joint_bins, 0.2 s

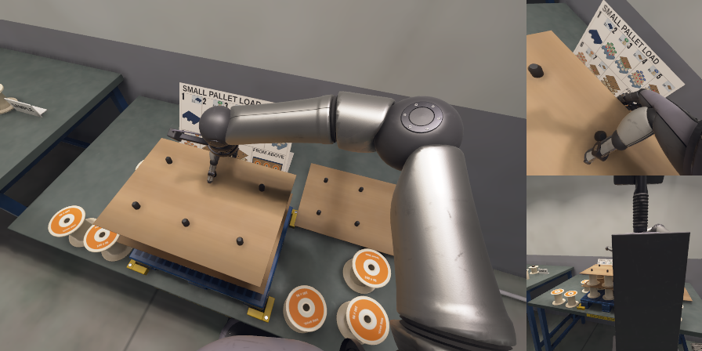R joints 108 7 68 91 -94 -62 102, 479 143 270, -24 25 -94, 95 -16 -29, 81, tips 13 -13 102, 18 91 103, 3 92 105, -11 92 101. Torso joints 835. Base. Camera 123 4 757, 57 4 -82, 7 -100 0

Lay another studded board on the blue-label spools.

130 129 129 127 131 126 125 255 128 129 128 128 126 128 128 128 128 128 128 128 128 128 128 128
